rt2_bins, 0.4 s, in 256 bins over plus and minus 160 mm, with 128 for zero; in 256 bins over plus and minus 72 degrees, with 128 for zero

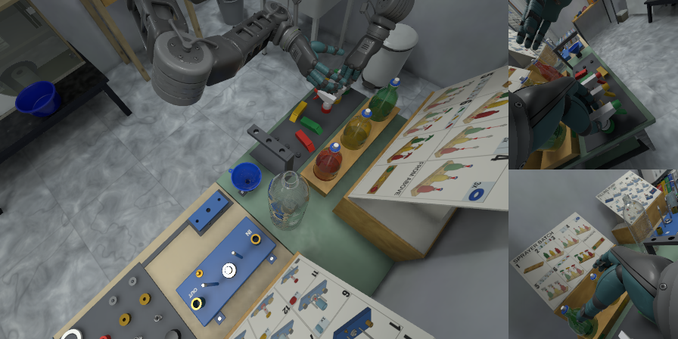R 479 -30 232, 77 55 -33, 58 -82 0, 94, tips 15 -8 124, 21 101 125, 4 101 125, -12 102 122. L 457 115 68, 0 0 -100, 1 100 0, 22, tips 15 -27 124, 23 -65 125, 6 -64 125, -10 -40 66. Base. Camera 692 -522 710, -34 24 -91, 73 68 -9

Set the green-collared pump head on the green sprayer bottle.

0 128 128 128 128 128 128 5 128 128 128 128 128 128 128 128 128 128 128 128 128 128 127 128 128 128 226 128 124 128 128 133 128 128 133 128 128 128 128 128 128 128
